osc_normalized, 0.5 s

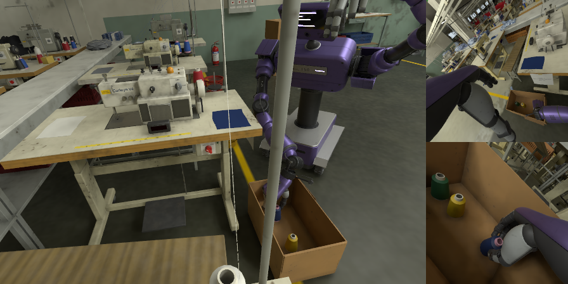R 908 125 96, -8 4 -100, 88 -47 -9, 43, tips 26 47 217, 42 116 219, 11 117 218, -17 70 109, -37 70 98. L 728 230 1129, 0 0 -100, -100 0 0, 168, tips 26 19 216, 41 -182 218, 11 -183 219, -17 -70 115, -37 -68 105. Camera 1937 459 1270, -66 -53 -53, -59 80 -6

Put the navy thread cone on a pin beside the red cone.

[0.006, 0.002, 0.479, -0.015, 0.002, 0.011, 0.66, 0.000, 0.000, 0.000, 0.000, 0.000, 0.000, 0.000, 0.000, 0.000, -0.004, 0.009, -0.037, -0.006, 0.009, -0.032, 0.000, 0.000, 0.000, 0.000, 0.000, 0.000, -1.00, 0.000, 0.000, 0.000, 0.000, 0.000, 0.000, 0.000, 0.000, 0.000, 0.000, 0.000, 0.000, 0.000, 0.000, 0.000]
